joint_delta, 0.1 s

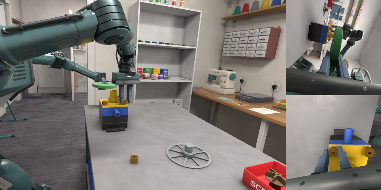R joints 111 14 -112 81 -67 78 145, 497 -39 126, 0 0 -100, -100 -9 0, 24. L joints 85 49 -119 45 16 105 155, 504 303 141, -15 -99 1, 1 0 100, 16. Torso joints 365. Base. Camera 203 -714 323, 48 85 -22, 88 -48 6

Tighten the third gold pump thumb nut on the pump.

R500500500500500500500512 L500500500500500500500498 B500500500
